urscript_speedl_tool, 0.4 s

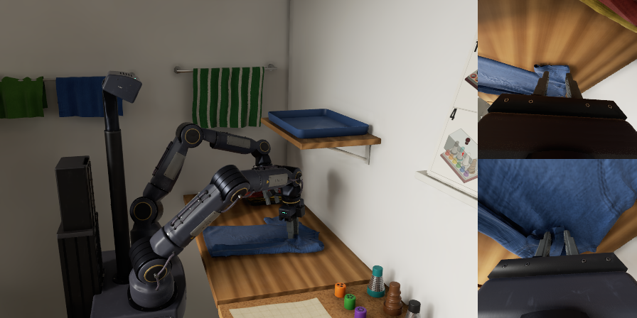R 191 703 1481, 8 100 2, 55 -6 83, 26. L 132 664 1709, 21 89 -40, 89 0 46, 33. Base. Camera 729, 0 27 96, 100 1 0

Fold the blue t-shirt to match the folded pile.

speedl(in_tool([0.000, -0.001, -0.031, 0.01, 0.00, 0.03]), a=5) # right
rq_move(195) # right
speedl(in_tool([0.000, 0.000, 0.002, 0.01, -0.01, 0.00]), a=5) # left
rq_move(179) # left
set_base([0.000, 0.000, 0.000])
